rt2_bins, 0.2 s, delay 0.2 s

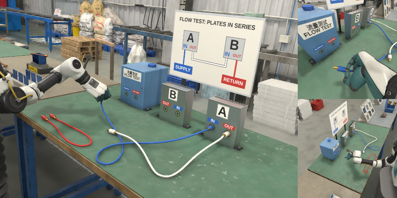R 489 -387 884, 55 13 -82, 7 -99 -11, 0, tips 16 35 106, 19 55 108, 6 45 62, -10 43 56, -22 42 51. Base. Camera -617 -1103 1347, 87 37 -33, 41 -91 7

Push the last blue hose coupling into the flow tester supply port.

0 133 129 127 129 126 117 255 128 126 129 128 129 129 128 128 128 128 128 128 128 128 128 128 128 128
